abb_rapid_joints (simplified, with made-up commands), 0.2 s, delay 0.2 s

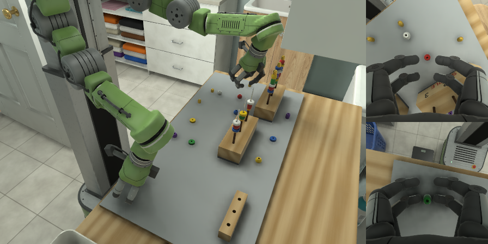R joints 20 -21 67 47 113 141 -1, 361 -352 20, -35 -8 -93, -23 97 1, 22, tips 18 -19 131, 18 19 130, -18 19 130, -18 -19 131. L joints -3 -1 68 31 113 145 -3, 495 217 89, -24 16 -96, 58 82 0, 26, tips 18 21 131, 18 -21 130, -18 -21 131, -18 20 130. Torso joints 793. Base. Camera 713 -689 649, -36 68 -64, 88 47 0
T_ROB_R: MoveAbsJ [20.2,-21.2,66.6,46.8,113.2,141.4,-0.6], v10, fine, tool0;
T_ROB_R: g_MoveTo 22.2;
T_ROB_R: Set_thumb [18.4,-19.1,130.5];
T_ROB_R: Set_index [18.4,19.0,130.5];
T_ROB_R: Set_middle [-18.4,18.9,130.4];
T_ROB_R: Set_ring [-18.4,-19.0,130.7];
T_ROB_L: MoveAbsJ [-2.6,-1.1,67.6,31.0,112.6,145.3,-3.0], v10, fine, tool0;
T_ROB_L: g_MoveTo 25.9;
T_ROB_L: Set_thumb [18.4,20.9,130.7];
T_ROB_L: Set_index [18.4,-20.9,130.5];
T_ROB_L: Set_middle [-18.4,-20.8,130.7];
T_ROB_L: Set_ring [-18.4,20.4,130.1];
Set_torso [792.9];
Set_base [0.0,0.0,0.0];

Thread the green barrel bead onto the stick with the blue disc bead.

T_ROB_R: MoveAbsJ [20.2,-21.2,66.6,46.9,113.3,141.4,-0.6], v10, fine, tool0;
T_ROB_R: g_MoveTo 15.4;
T_ROB_R: Set_thumb [18.4,-17.4,130.5];
T_ROB_R: Set_index [18.4,15.7,130.5];
T_ROB_R: Set_middle [-18.4,15.6,130.4];
T_ROB_R: Set_ring [-18.4,-15.7,130.8];
T_ROB_L: MoveAbsJ [-2.6,-1.0,67.5,30.9,112.6,145.2,-3.0], v10, fine, tool0;
T_ROB_L: g_MoveTo 25.7;
T_ROB_L: Set_index [18.4,-20.6,130.4];
T_ROB_L: Set_middle [-18.4,-20.7,130.8];
T_ROB_L: Set_ring [-18.4,20.5,130.2];
Set_base [-0.1,0.1,0.0];
